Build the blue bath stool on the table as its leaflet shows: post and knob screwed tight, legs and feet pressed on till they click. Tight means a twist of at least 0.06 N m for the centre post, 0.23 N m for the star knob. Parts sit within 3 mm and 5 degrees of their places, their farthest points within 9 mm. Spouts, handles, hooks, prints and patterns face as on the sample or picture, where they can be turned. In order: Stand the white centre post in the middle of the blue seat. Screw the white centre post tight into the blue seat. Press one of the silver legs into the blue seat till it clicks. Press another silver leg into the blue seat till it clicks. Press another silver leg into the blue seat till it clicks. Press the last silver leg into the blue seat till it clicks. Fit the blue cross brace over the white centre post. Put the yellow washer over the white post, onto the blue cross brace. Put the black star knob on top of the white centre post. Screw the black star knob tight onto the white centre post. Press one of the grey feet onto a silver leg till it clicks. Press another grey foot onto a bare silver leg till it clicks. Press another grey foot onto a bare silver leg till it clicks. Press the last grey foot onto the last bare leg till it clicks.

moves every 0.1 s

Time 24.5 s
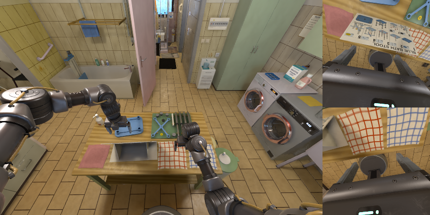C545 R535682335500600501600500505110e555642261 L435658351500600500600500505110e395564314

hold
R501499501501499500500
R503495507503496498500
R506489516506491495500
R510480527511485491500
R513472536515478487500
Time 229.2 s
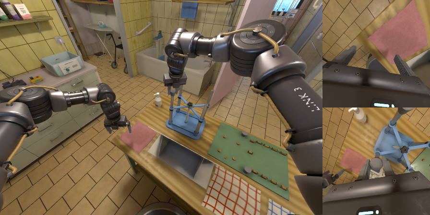C545 R514607383497598517599500517033e556526325 L435657351500600500600500505110e394563314

R500511501
R500512501
R500513501
R500515502
R500517502
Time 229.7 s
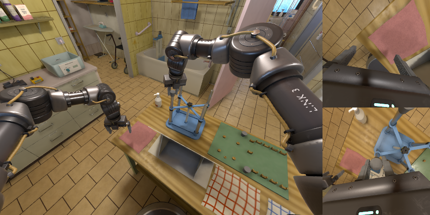C545 R514608384497598518599500517033e556528327 L435657352500600500600500505110e394563315

R500518502
hold
hold
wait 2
R500510501
R500504500
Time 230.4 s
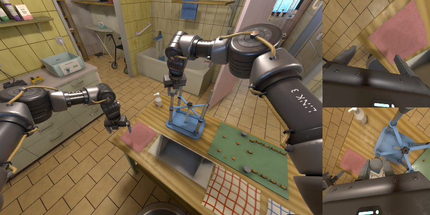C545 R514609384497598518599500517033e556528327 L435656352500600500600500505110e394563315

R500499499
R500495499
R500494498
hold
R500494499
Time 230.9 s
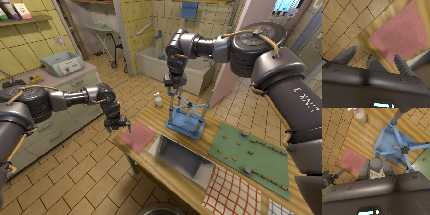C545 R514608383496598517599501517033e556527325 L435657351500600500600500505110e394563314

hold
hold
hold
R499500499500500499490
R500504498500500499526
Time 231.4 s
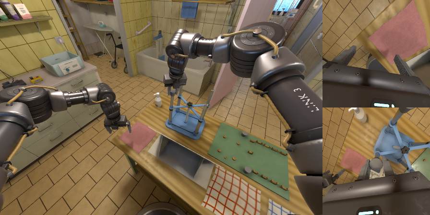C545 R514608383496599517599501517033e556527325 L435657351500600500600500505110e394563314

R500504498
hold
hold
hold
hold
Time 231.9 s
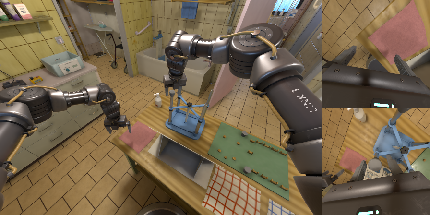C545 R514609383497599517599500517059e556528326 L435657351500600500600500505110e394563314

R500498499
R502487497
R507475495
R522472492
R539478490e542480494
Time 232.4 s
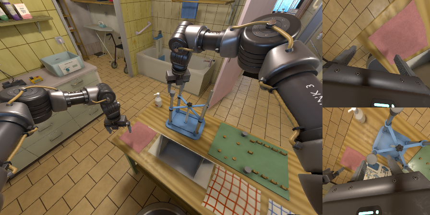C545 R519601381497599517599500517059e560523324 L435657351500600500600500505110e395563314

R554492491e555487493
R560505492e557497493
R561515492e557505492
R559518492500500500500e553508491
R557521492
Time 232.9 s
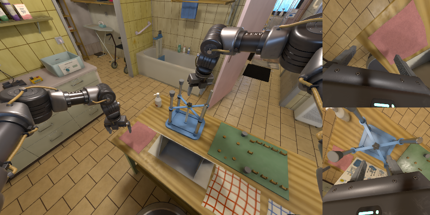C545 R547605377497598517599500517059e586522321 L435657351500600500600500505110e394563314

R558523492
R557524492
R557525491
R556527490499502499500e537514485
R555527490497504499500e530512486
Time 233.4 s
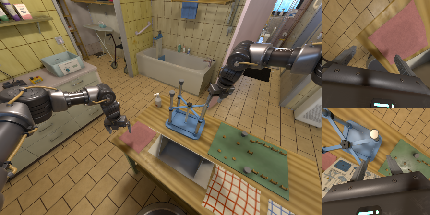C545 R574617373497599516599500515059e608529314 L435657351500600500600500505110e394563314

R554527489496505499500
R554529488495506500494
R553531487495506500500
R553531487495506499500
R552532487495505499500
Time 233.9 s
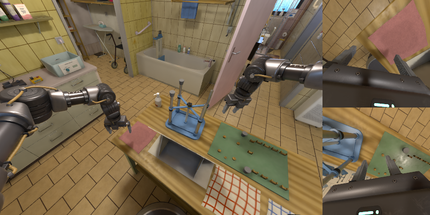C545 R600631367499600508600500506053e620537308 L435657351500600500600500505110e394563314

R551532487496504499500
R551533487
R550534487
R549536487e517528486
R547537488e515530489
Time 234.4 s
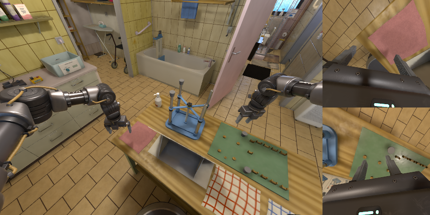C545 R624648361499600506600500503053e628549303 L435657351500600500600500505110e394563314

R543538489500501500500
R537537491
R526534494
R515528498
R506517500
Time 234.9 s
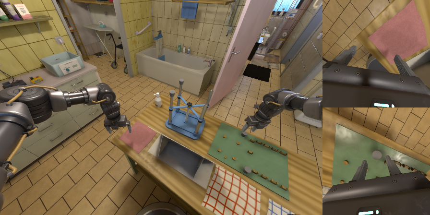C545 R638664358499600505600501503053e629561301 L435656351500600500600500505110e394563314

hold
hold
hold
hold
R500510501
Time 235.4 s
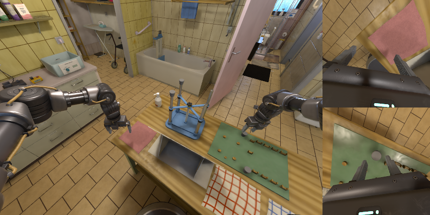C545 R638665358499600506600500502053e628562301 L435657351500600500600500505110e394563314

R500520502500499499500
R500524502
R500521502
R500519501
R500517500
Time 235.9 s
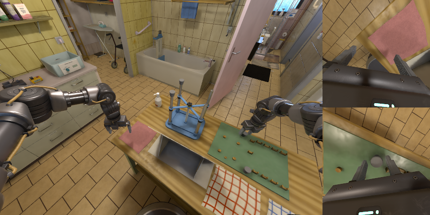C545 R638675358500600506600500503053e624569304 L435657351500600500600500505110e394563314

R500511500
hold
hold
R500499500501500500497
hold
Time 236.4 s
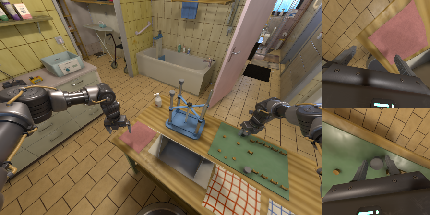C545 R638677359500600506600500503050e623572304 L435657351500600500600500505110e394563314

R500500500500500500497
R500500500
R500500500500500500497
hold
R500500499500500500497
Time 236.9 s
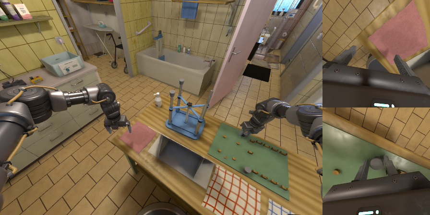C545 R638677359500600506600500503041e623572304 L435657351500600500600500505110e394563314

hold
R500500500500500500497
hold
R500499500500500500497
hold
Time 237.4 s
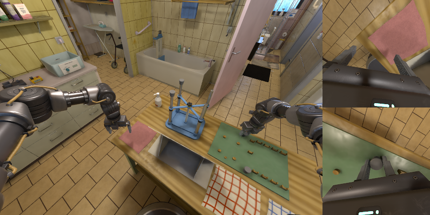C545 R638677359500600506600500503035e623572304 L435657351500600500600500505110e394563314

R500500500500500500497
R500500500
R499500500500500500497
hold
R500498500
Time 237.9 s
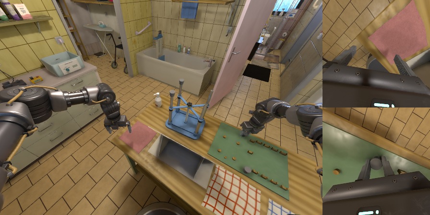C545 R638677359500600506600500503031e623572304 L435657351500600500600500505110e394563314

R500489500500500500497
R499477500
R494465502
R488457505e509466498
R478454510
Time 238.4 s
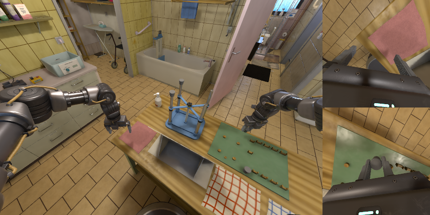C545 R635663360500600507600500503030e627563303 L435657351500600500600500505110e394563314

R471453513
R466454516
R464455518
R463456518
R461456518
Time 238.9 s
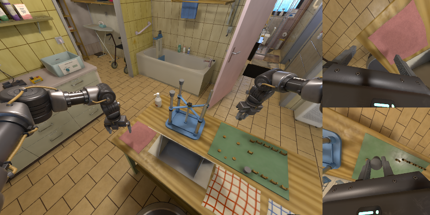C545 R621644367500600506600499503030e624549306 L435657351500600500600500505110e394563314

R461457517
R461458517e477476515
R461458518e473475516
R462458518e470475516
R461457518e467476516
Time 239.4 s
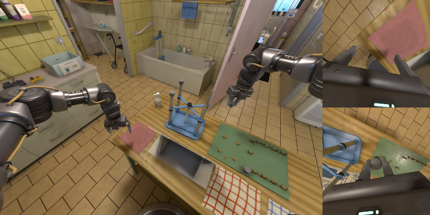C545 R600621377500600506600499503030e613538313 L435657351500600500600500505110e394563314

R462457518e463472515
R462458518e460473514
R463459517e458474512
R466464515e459477510
R469469514500499500500e459481509
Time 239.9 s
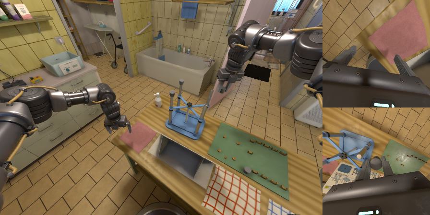C545 R584603384500600506600499503030e594525320 L435657351500600500600500505110e394563314

R471476514e459489509
R473484513
R481500509
R490513505
R497514501
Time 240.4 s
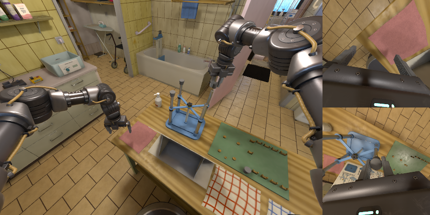C545 R574599389500600506600499504030e580524323 L435657351500600500600500505110e395563314

R500507500
hold
hold
hold
R499503500500500501500
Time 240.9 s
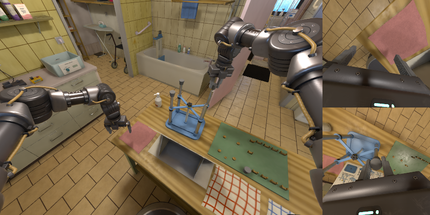C545 R573601389500600506600499504030e580525323 L435657351500600500600500505110e394563314

R498507499
R498510499500500501500
R498510499
R499511499
R499511499
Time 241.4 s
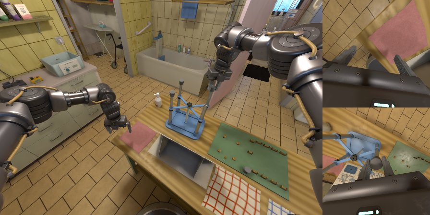C545 R573605389499600506600500504032e582528324 L435657351500600500600500505110e394563314

R500509499500500500508
hold
hold
hold
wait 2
R500504500500500500504
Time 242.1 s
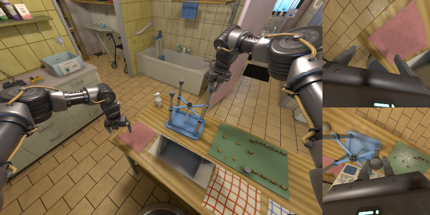C545 R572607389499600506600500504033e583529324 L435657351500600500600500505110e394563314

R500509501
R500512501
R500512501
R500514502
R501516502499500500500
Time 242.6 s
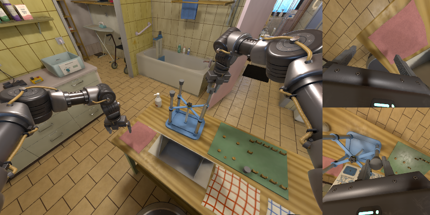C545 R573609390499600507600501504032e583531326 L435657352500600500600500505110e395563315

R501517502
R501519502
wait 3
R500511501
R500504500
R499498500
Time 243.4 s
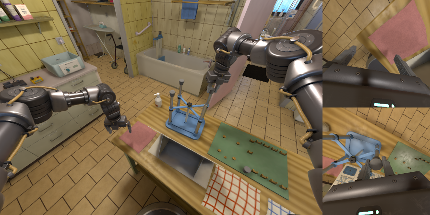C545 R573609390499600507600501504032e583531325 L435657352500600500600500505110e395563315

R499493499
R499492499
hold
hold
hold
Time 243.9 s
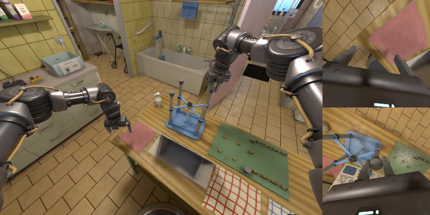C545 R572608389500600506600500504032e582529324 L435657351500600500600500505110e394563314

R500496499
hold
hold
R499501499500500501490
R500505499500500501526
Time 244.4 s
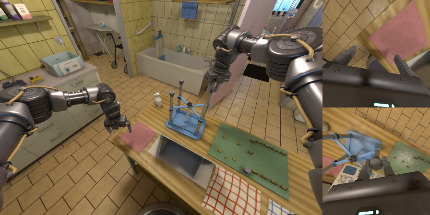C545 R572608389500600506600500504032e582530324 L435657351500600500600500505110e394563314

hold
R498504499
hold
hold
hold
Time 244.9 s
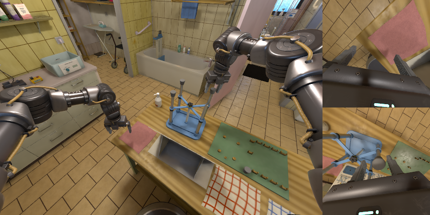C545 R572609389499600506600501504058e583530324 L435657351500600500600500505110e395563314

R501498499
R502488498
R503478495
R511482481500498500500e529480487
R519496466500495500500e552483479
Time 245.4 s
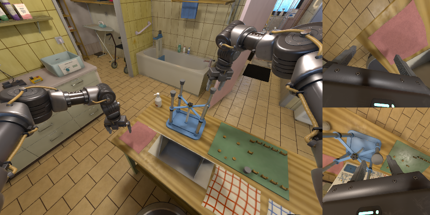C545 R574603386499600506600500505058e586526322 L435657351500600500600500505110e395563314

R526512456499491500500
R528522454498487500500
R526528455498486499500
R524531456498485499500
R523531455498485499500
